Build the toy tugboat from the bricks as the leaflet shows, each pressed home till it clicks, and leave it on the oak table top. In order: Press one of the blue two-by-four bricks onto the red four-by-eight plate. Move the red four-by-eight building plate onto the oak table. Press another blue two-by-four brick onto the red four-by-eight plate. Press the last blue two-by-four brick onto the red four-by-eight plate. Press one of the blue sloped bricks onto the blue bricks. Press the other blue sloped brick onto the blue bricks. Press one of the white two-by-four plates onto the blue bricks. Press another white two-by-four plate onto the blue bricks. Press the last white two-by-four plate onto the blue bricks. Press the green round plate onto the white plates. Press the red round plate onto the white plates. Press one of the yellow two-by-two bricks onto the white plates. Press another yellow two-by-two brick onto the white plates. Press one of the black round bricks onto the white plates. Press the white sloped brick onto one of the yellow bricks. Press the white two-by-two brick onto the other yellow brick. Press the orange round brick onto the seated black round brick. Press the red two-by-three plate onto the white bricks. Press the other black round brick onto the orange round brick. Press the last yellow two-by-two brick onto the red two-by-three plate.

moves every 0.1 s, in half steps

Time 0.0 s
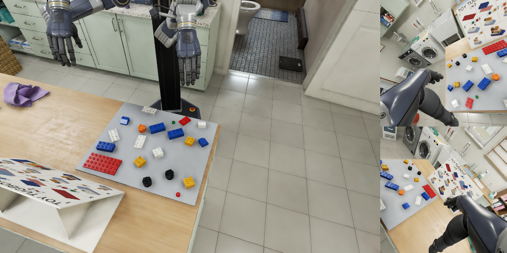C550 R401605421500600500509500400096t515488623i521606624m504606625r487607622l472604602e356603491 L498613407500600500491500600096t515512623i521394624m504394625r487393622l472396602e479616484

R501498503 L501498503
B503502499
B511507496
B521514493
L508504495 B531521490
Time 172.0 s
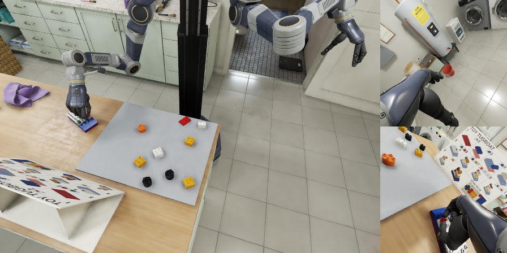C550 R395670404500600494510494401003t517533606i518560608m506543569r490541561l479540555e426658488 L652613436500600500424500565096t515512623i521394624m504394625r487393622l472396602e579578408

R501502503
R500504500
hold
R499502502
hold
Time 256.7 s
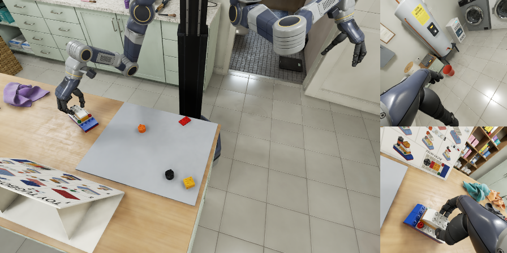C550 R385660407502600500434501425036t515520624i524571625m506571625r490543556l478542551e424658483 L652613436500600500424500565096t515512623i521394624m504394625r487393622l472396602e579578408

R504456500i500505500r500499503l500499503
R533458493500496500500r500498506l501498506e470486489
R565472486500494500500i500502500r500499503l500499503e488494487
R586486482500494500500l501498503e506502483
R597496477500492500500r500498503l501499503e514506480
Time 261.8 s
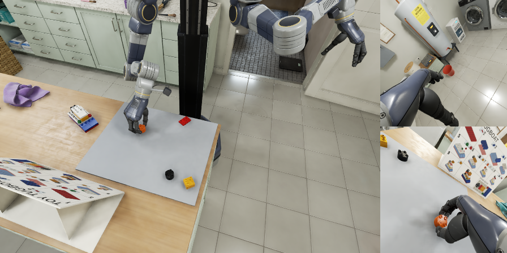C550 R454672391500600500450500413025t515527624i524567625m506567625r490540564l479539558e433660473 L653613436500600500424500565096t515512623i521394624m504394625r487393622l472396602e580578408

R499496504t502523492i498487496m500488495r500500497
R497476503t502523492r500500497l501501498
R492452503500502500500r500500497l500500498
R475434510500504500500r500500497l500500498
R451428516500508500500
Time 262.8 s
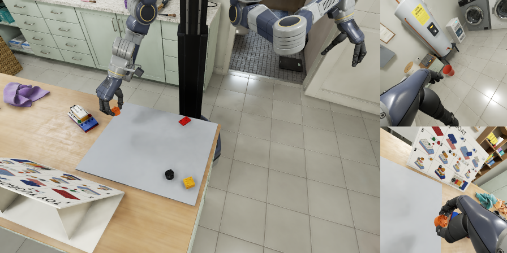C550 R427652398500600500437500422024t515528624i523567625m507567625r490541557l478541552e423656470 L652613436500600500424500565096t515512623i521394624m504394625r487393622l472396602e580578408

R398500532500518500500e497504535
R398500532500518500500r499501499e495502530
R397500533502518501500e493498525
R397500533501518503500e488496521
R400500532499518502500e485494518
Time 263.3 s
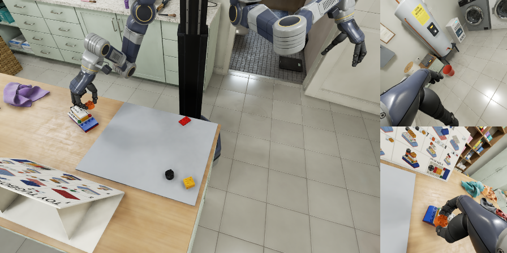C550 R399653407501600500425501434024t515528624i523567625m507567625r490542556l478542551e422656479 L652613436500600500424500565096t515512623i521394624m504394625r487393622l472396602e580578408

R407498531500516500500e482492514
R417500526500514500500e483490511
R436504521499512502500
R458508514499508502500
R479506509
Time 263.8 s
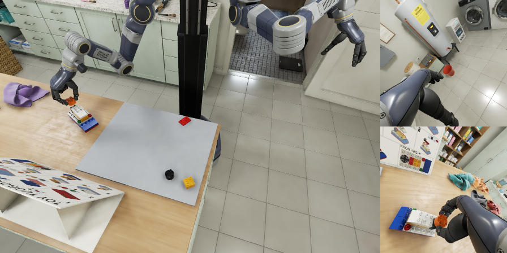C550 R379654412501600500417501444024t515528624i523567625m507567625r490542556l478542551e418655482 L652613436500600500424500565096t515512623i521394624m504394625r487393622l472396602e579578408

hold
hold
hold
hold
hold
R502498501
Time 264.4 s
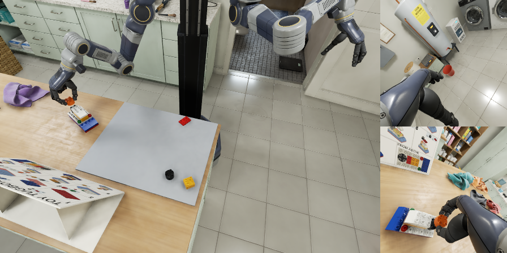C550 R378654413500600500417500444024t515528624i523567625m507567625r490542556l478542551e419655482 L652613436500600500424500565096t515512623i521394624m504394625r487393622l472396602e579578408

hold
R502500501
R502500501500502500500
hold
hold
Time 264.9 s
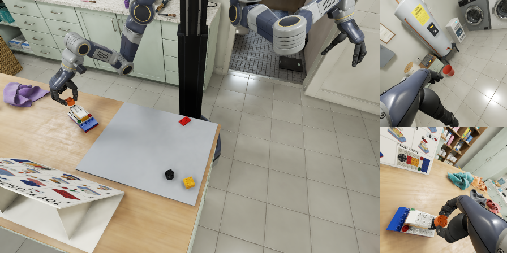C550 R378654412500600500417500445024t515528624i523567625m507567625r490542556l478542551e419655482 L652613436500600500424500565096t515512623i521394624m504394625r487393622l472396602e579578408

R501502503497500501500
R503506503
R503510503497502501500
R501514503
R499518502
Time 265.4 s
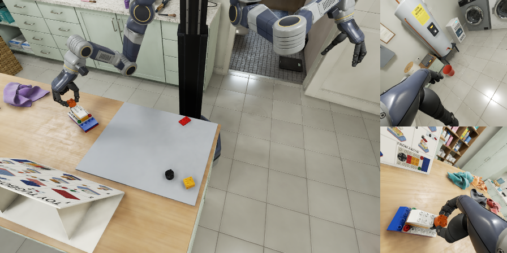C550 R379657413499600498416499446024t515528624i523567625m507567625r490542556l478542551e422657483 L652613436500600500424500565096t515512623i521394624m504394625r487393622l472396602e579578408

R499516502
R500512500
R502508501
R502504501
R502502501
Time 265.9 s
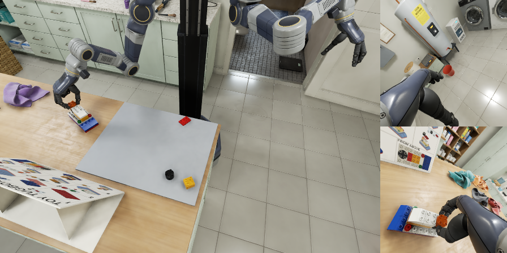C550 R379659412499600499416499446024t515528624i523567625m507567625r490542556l478542551e425658483 L652613436500600500424500565096t515512623i521394624m504394625r487393622l472396602e579578408

R502502501
R499504502
R499504502
R499506502
R499512502
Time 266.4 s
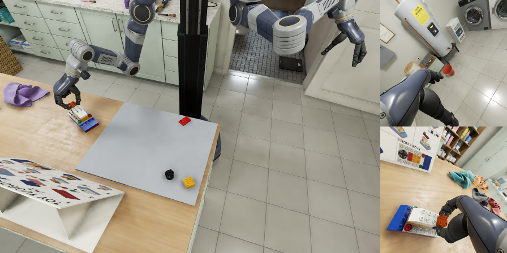C550 R379660412499600498416498445024t515528624i523567625m507567625r490542556l478542551e425658483 L653613436500600500424500565096t515512623i521394624m504394625r487393622l472396602e579578408

R501518503
R499524502
R499526502
hold
hold
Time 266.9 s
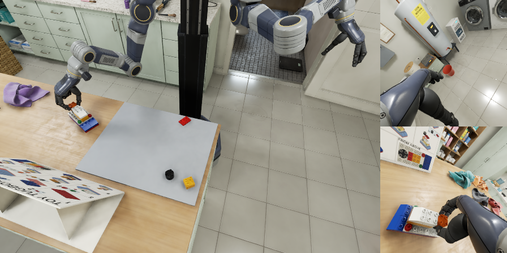C550 R379661412498600497416497445024t515528624i523567625m507567624r490542556l478542551e427659484 L653614436500600499424500565096t515512623i521394624m504394625r487393622l472396602e579578408

R499516502
R499510502
R499508502
hold
hold
hold
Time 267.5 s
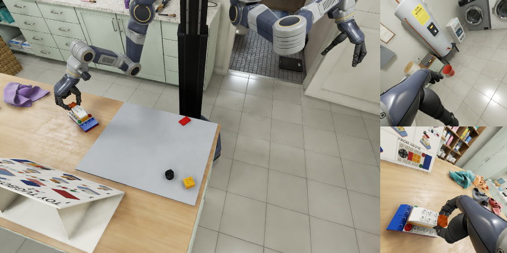C550 R379661412499600498416498445024t515528624i523567625m507567624r490542556l478542551e427659483 L653613436500600500424500565096t515512623i521394624m504394625r487393622l472396602e579578408

R499504502t501512497i499494499m500494499
R499500502t500499500i500499500m500499500
R499500502t500498500i500501500m500501500
Rt500498500i500503500m500503500
R501498503t500497500i500504500m500504500
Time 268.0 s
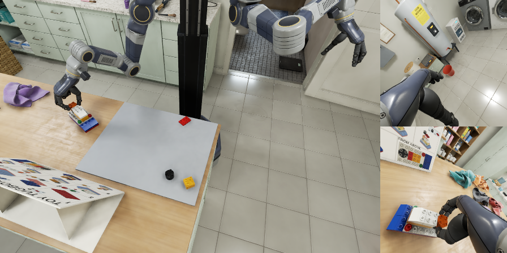C550 R379661412499600499416499445030t515525624i524569625m507569625r490542556l478542551e426659483 L652613436500600500424500565096t515512623i521394624m504394625r487393622l472396602e579578408

R501494503t500494500i500506500m500506500r500499502l500499501
R499482502i500504500r501497503l501497503
R499470502i500503500r500499506l501498505e469486497
R499464502r500500504
R499466504r500499503l500500502
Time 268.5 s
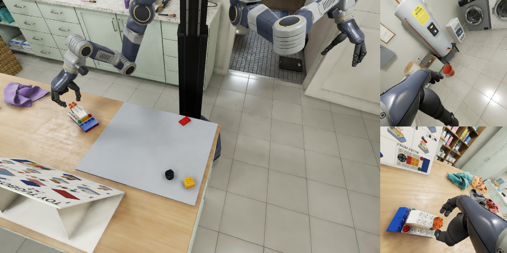C550 R379655412499600498416499446040t515519624i524574625m507574625r490540562l479539556e421656482 L652613436500600500424500565096t515512623i521394624m504394625r487393622l472396602e579578408

R501480503r500500502l500500502
Rr500500502
R499498502r500500502l500500502
Rr500500502l500500502
hold
Rt500497501i499505501m499496498
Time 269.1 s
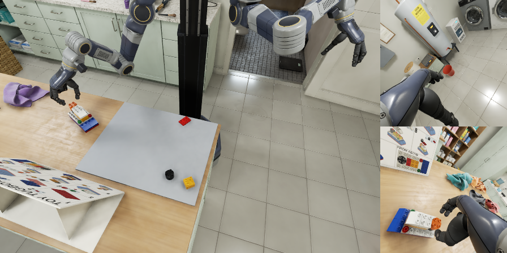C550 R379653412499600499416499445041t515519624i524575625m507574625r490540565l478539559e419655482 L652613436500600500424500565096t515512623i521394624m504394625r487393622l472396602e579578408

Rt500487502i497515502m498483488r500500501
Rt500478501i495521501m499471468
Rt501475499i495523498m501476459
Rt500482497i494516496m501488466l501500501
Rm501498486
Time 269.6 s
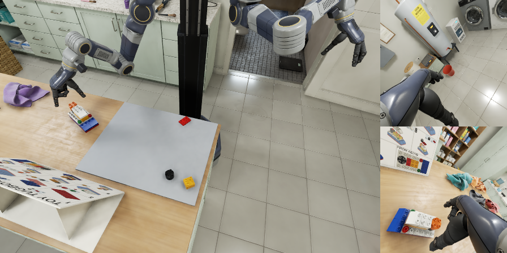C550 R379653412499600499416499445067t515492624i517603625m506544582r490540566l478539559e419655482 L652613436500600500424500565096t515512623i521394624m504394625r487393622l472396602e579578408

Rt500496499m500499494
Rm500500496
hold
hold
hold
hold
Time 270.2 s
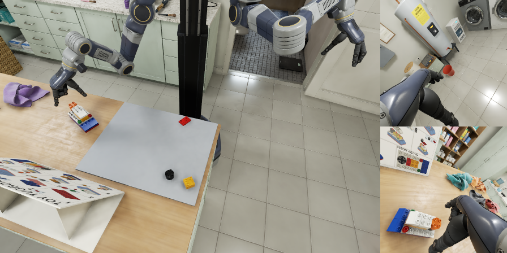C550 R379653412499600499416499445070t515488623i515601625m506544574r490540566l479539560e419655482 L652613436500600500424500565096t515512623i521394624m504394625r487393622l472396602e579578408

R519498501500492500500t500508501i500493500
R541496499500482500500t500512501i500489500
R559496497500474500500t500514500i500489499
R571498495500468500500t500512496i500489490
R579500494500466500500t500512489i501488482
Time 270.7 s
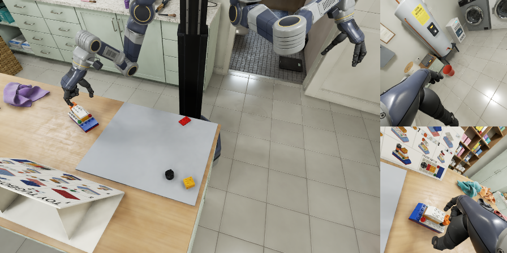C550 R393652411499600499430498429043t515506622i515584620m506544574r490540566l479539560e424657482 L652613436500600500424500565096t515512623i521394624m504394625r487393622l472396602e579578408

R584500494500464500500t500512484i501490485e525510507
R584498494500464500500t501510487i502491492e521508506
R581498495498464499500t501512492i501490498e523508502
R582500493498462499500t501510497i500495499
R582500493501464498500t500504499i500496500
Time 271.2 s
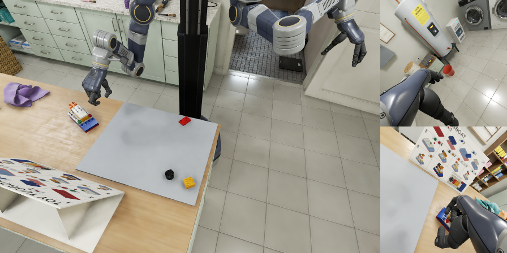C550 R417652409499600498459498409019t517523606i517570607m506544574r490540566l479539560e431660484 L652613436500600500424500565096t515512623i521394624m504394625r487393622l472396602e579578408

R582500493501464498500
R582500493500464500500t500499500
R581500495500464500500t500501500i500499500
R581500495498464499500t500499500e501500496
R581500495498464499500t500502499i500496499m500500499r500501499l500500499e494498493
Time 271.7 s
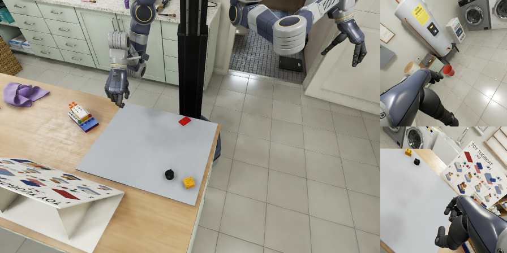C550 R440652407500600498492498400018t516523606i517568608m506543574r490540566l479539560e434661483 L653613436500600500424500565096t515512623i521394624m504394625r487393622l472396602e579578408

R581498495500464500500t501502500i500499500m500500501r500501500l499500500e489496485
R582498493501464498500t500503499i500498499m500500499l500500499e486494480
R582500493499464497500t501501500i500502500m500500501r500500501l500500501e483494476
R581500495498464499500i500501500l501500500
R581500495500464500500t500500501
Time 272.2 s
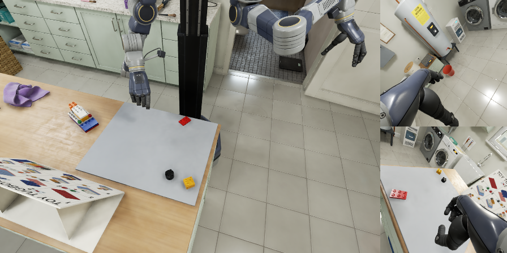C550 R463652405500600498527498404015t518526606i517568607m506543574r490540566l479539560e430660476 L652613436500600500424500565096t515512623i521394624m504394625r487393622l472396602e579578408

R582498493501464498500
R582500493499464497500
R581502495498464499500
R581508495498464499500
R580522492499464497500e498488465
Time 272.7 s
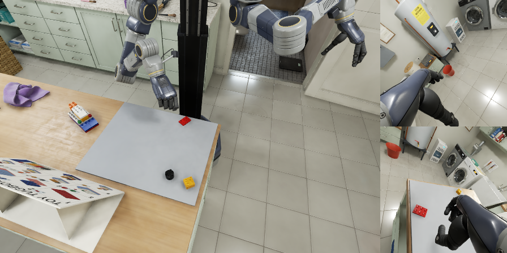C550 R486654403501600498558498419015t517526607i517568607m506543575r490540566l479539559e426656463 L653613436500600500424500565096t515512623i521394624m504394625r487393622l472396602e579578408

R576538493499466497500
R557556496499474497500
R537570499498482499500
R517566500498492499500
R504550501
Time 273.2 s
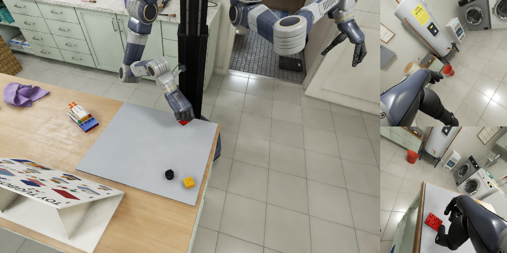C550 R498670402502600498572497431015t517526607i517568607m506543575r490540566l479539559e430658467 L653613436500600500424500565096t515512623i521394624m504394625r487393622l472396602e580578408

R497528501
hold
hold
hold
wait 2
R499498504
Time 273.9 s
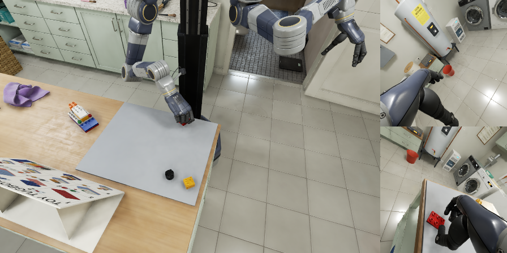C550 R498672402502600498572497430015t517526607i517568607m506543575r490540566l479539559e432660470 L653613436500600500424500565096t515512623i521394624m504394625r487393622l472396602e580578408

R496498505
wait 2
R499500502
hold
R499502502
R499508502
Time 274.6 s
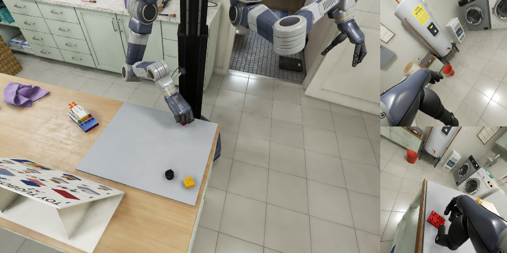C550 R497673402502600498572497430015t517526607i517568607m506543575r490540566l479539559e433660471 L653613436500600500424500565096t515512623i521394624m504394625r487393622l472396602e580578408

R499512502
R499510504e498500506
R497508501e497500503
R497506501
R499504502
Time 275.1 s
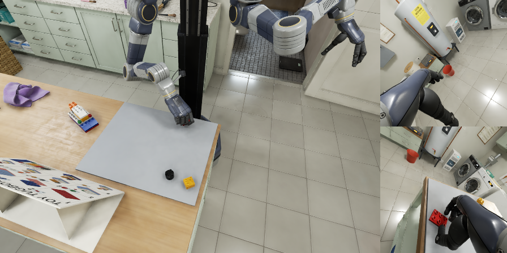C550 R497675402502600498572497430015t517526607i517568607m506543575r490540566l479539559e433661473 L653613436500600500424500565096t515512623i521394624m504394625r487393622l472396602e580578408

hold
hold
hold
R497500503t500505500i500495501
R497502503
R499502502i501495500
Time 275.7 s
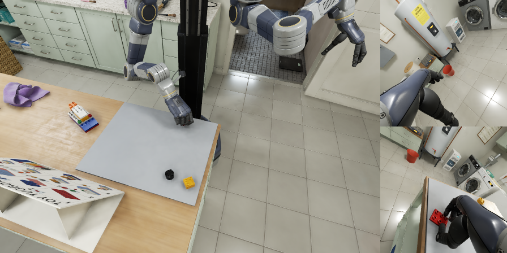C550 R497676402502600498572497430009t517530607i517564608m506543574r490540566l479539559e434661474 L653613436500600500424500565096t515512623i521394624m504394625r487393622l472396602e580578408

R499502502i501494500
Ri501494500
Rt500498499i500498499m500500499r500500499
Rt500502498i500497497m500500497r500500497l500500498
hold
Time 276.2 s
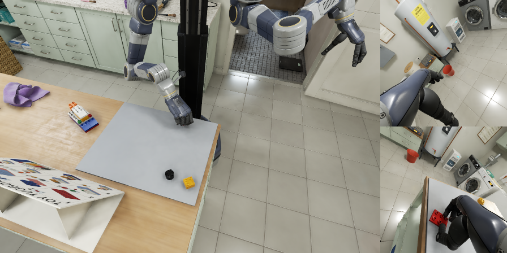C550 R498676402502600498572497430008t517529606i518561608m506543573r490540565l479539558e434661474 L653613436500600500424500565096t515512623i521394624m504394625r487393622l472396602e580578408

Rt501504499i501497499m500500497r500500497l500500497
R497496501i501496499m500500497r500500497
R497480501t501502499m500500497r500500497l500500498
R497462503t500502499m500500497l500501498
R484444502500506500500m500501498r500501498
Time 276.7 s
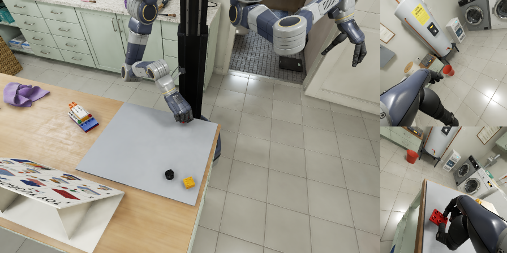C550 R497670402502600498571497430007t518530607i518562608m506543568r490540561l479540555e432660471 L653613436500600500424500565096t515512623i521394624m504394625r487393622l472396602e580578408

R466432504500512500500
R440436505500522500500
R418450507501530498500
R405468508500534500500i500495498m500500499l500500499e493504534
R402484510502536501500t500503498m500500498r499501499l500501499e502508544
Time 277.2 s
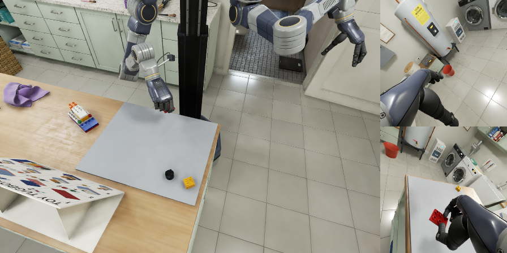C550 R477657403502600497551496414008t518530607i518562608m506544567r490541560l478540554e428659471 L653613436500600500424500565096t515512623i521394624m504394625r487393622l472396602e580578408

R401494507502538501500r499501498l500501498e517512550
R401498507500538500500e527512547
R401500507499536502500
R401502507501536503500
R401502507502536501500
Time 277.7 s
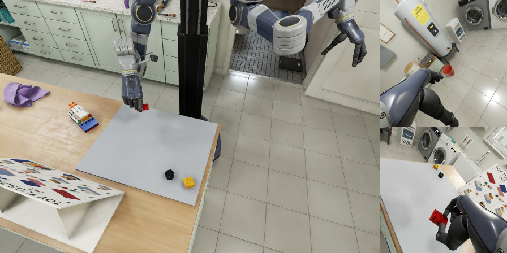C550 R450656404501600497518497402008t518530607i518562609m506544565r490542558l478541552e435662483 L653613436500600500424500565096t515512623i521394624m504394625r487393622l472396602e580578408

R401500507500538500500
R401500507499538502500t499502499i501496498l501500501
R403500508501536503500t499501499m500500501r500500501
R403500508502536501500l501499502e478494507
R401500507500536500500m500500502r500499502e474492507
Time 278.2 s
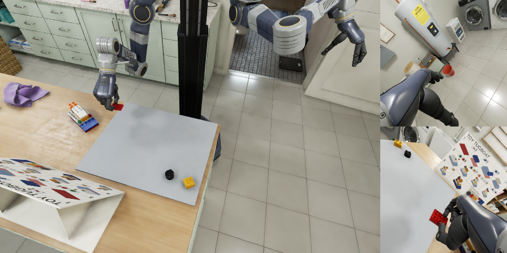C550 R423656406500600497483497401008t518530607i518562609m506544566r490542559l479541554e435661485 L653613436500600500424500565096t515512623i521394624m504394625r487393622l472396602e579578408

R401500507499536502500e473492504
R403500508499538502500e470492501
R403498508499538502500
R403498508499536502500
R410500506500534500500
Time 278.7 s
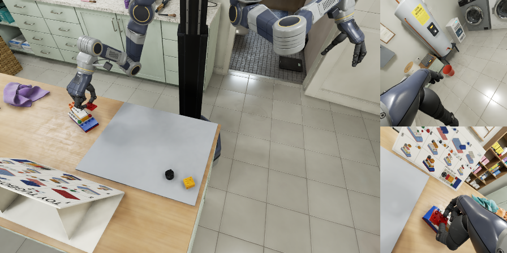C550 R396656407498600497450497413008t518530607i518562609m506544567r490541560l479540554e427659485 L652613436500600500424500565096t515512623i521394624m504394625r487393622l472396602e579578408

R421500506500530500500
R440504505499522502500
R460508504499516502500
R480506503
hold
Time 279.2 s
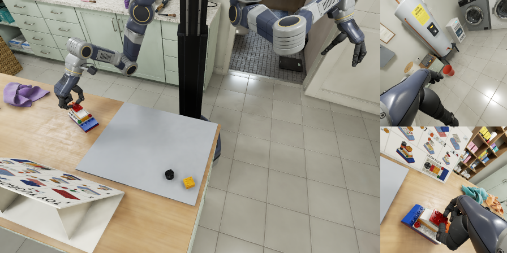C550 R384658407498600498437497422008t518530607i518562609m506544567r490541560l479540554e423657484 L652613436500600500424500565096t515512623i521394624m504394625r487393622l472396602e579578408

hold
hold
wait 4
R502502501500502500500
R504502501498504499500
R504502501
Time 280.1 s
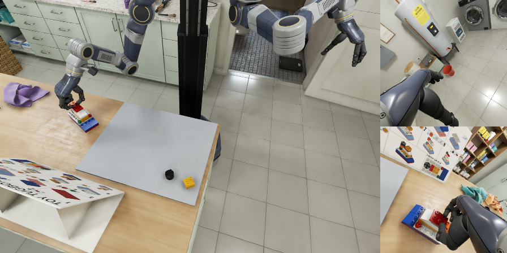C550 R384658407498600497436496423008t518530607i518562609m506544567r490541560l479540554e423658484 L652613436500600500424500565096t515512623i521394624m504394625r487393622l472396602e579578408

hold
R499502502
hold
R499502502
R499504502
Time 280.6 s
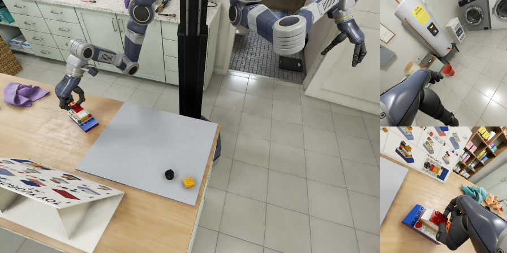C550 R384659407498600497436496423008t518530607i518562609m506544567r490541560l479540554e424658484 L652613436500600500424500565096t515512623i521394624m504394625r487393622l472396602e579578408

hold
R501504503
R501510503
R501516503
R501520503
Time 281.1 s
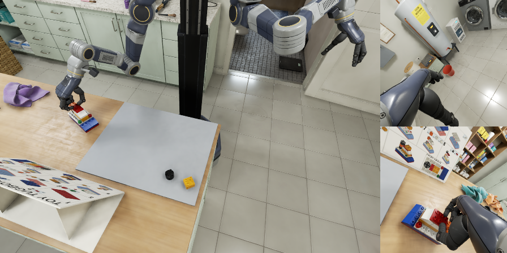C550 R384660407497600496436495423008t518531606i518562608m506544567r490541560l479540554e426658485 L653613436500600500424500565096t515512623i521394624m504394625r487393622l472396602e579578408

R502524501e514504508
R500528500i501495499e514506508
R500532500t500502500i501494499m500500499r500501499l500500499e519508505
R500532500t500502500m500500498r500501498l500501499e518508505
R500530500
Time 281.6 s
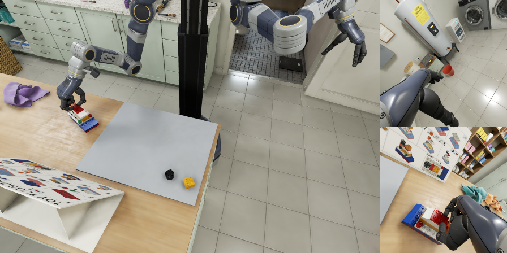C550 R385661407496600495436494423008t518531605i518564607m506544566r490542559l478541553e427659486 L653614436500600499424500565096t515512623i521394624m504394625r487393622l472396602e579578408

R498516499l500501499
R500502500m500500499r500500499
R500500500
hold
hold
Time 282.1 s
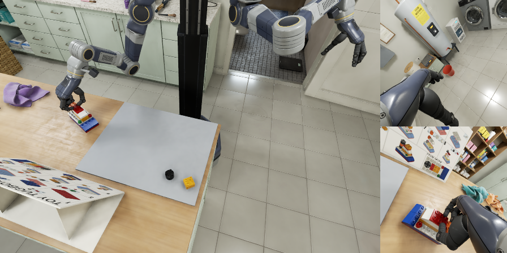C550 R384660407498600497436496423008t518530606i518562608m506544565r490542558l478541553e425658485 L652613436500600500424500565096t515512623i521394624m504394625r487393622l472396602e579578408

R501502503i500496499
R501500503t500501500i500499500
Rt500499500i500501500
R499500502t500497501i500502500
R499498502t500496500i500503500
R499494502
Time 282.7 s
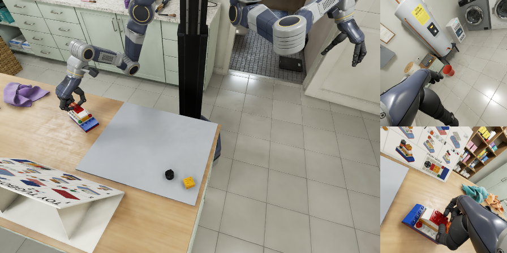C550 R384660407498600497436497423012t517527607i518564608m506544565r490542558l478541553e425658485 L652613436500600500424500565096t515512623i521394624m504394625r487393622l472396602e579578408

R499480502t500499500i500503500m500500501r500500501l500500501
R499466502t500501500m500499505r500500502l501498503
R499462502i500501500m500500506l500499503
R499464502i500500499m500500506r500497504
R502478501m500500504r500498504l500500502
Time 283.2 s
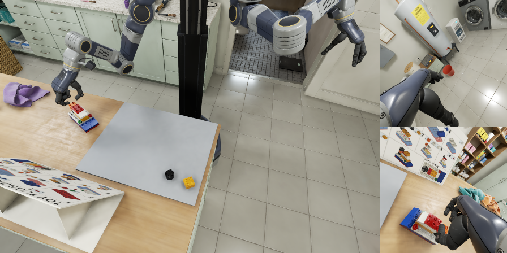C550 R384652407498600497436496423012t517528607i518566608m506544572r490540562l478540556e418655483 L652613436500600500424500565096t515512623i521394624m504394625r487393622l472396602e579578408

Rm500500503
Rr500500502l500500502
Rm500500501r500500502
Ri500500501
Rt500497504i499504506m500500504l501500501
Rt500487513i500516515m499502521
Rt500475517i501530516m499522542
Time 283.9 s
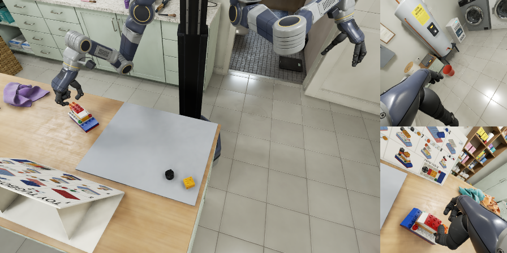C550 R385651407498600497436496423019t518524612i517573616m506543581r490540565l478540558e418655483 L652613436500600500424500565096t515512623i521394624m504394625r487393622l472396602e579578408

Rt499467512i504532509m500555545r500501501l500499501
Rt500474504i505518502m501553528
Rt498486499i505508499m501533508
R499498502t498494498m501517499
hold
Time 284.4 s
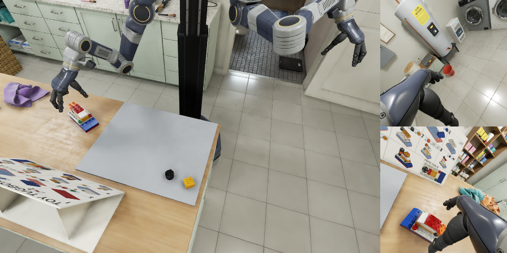C550 R385651407498600497436496423096t516489623i523604625m506600626r490540566l478539559e418655483 L652613436500600500424500565096t515512623i521394624m504394625r487393622l472396602e579578408

R502498501t499504501i501496500m500496499
R519498490500494500500t500513501i500489500m500488500
R537496476500486500500t500516501i500490500m500488500
R557496462500480500500t500512500i500493499m500488500e489494483
R572498451500476500500t500512500i500492499m500488500e487492478
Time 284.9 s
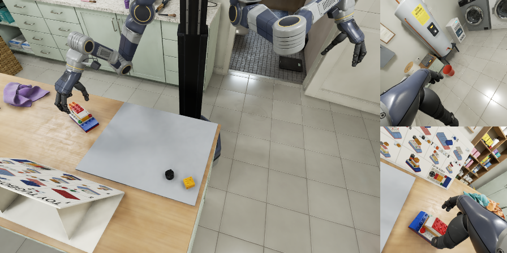C550 R392651402498600497443497418073t515504624i523592626m506591625r490540566l478539559e417654480 L652613436500600500424500565096t515512623i521394624m504394625r487393622l472396602e579578408

R581500445500472500500t500513500i500489500m500488500
R584500444500470500500t500512500i500489500m500490500
R584500444501470498500t500504500i500494500m500495500
R584500442501470498500t500502500i500495500m500497500
R582498442500472500500i500499500e486480452
